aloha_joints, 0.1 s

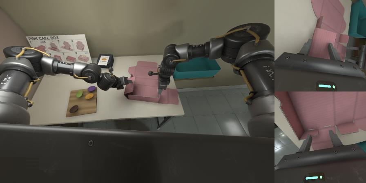R joints 89 16 -117 97 -63 -3 84, 494 -138 79, -1 0 -100, 100 -7 -1, 59. L joints 77 35 -112 117 -25 -43 -29, 516 96 105, 52 -42 -75, -3 -88 47, 55. Torso joints 823. Base. Head 3 60. Camera 115 5 682, 50 2 -87, 5 -100 0
[1.347, 0.604, -1.950, 2.037, -0.429, -0.753, -0.500, 0.50, 1.561, 0.282, -2.039, 1.685, -1.107, -0.047, 1.458, 0.54, 0.823, 0.000, 0.000, 0.000, 0.050, 1.049]

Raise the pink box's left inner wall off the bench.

[1.496, 0.553, -1.959, 2.079, -0.688, -0.694, -0.224, 0.57, 1.543, 0.280, -2.049, 1.678, -1.089, -0.079, 1.454, 0.54, 0.824, 0.000, 0.000, 0.000, 0.050, 1.049]
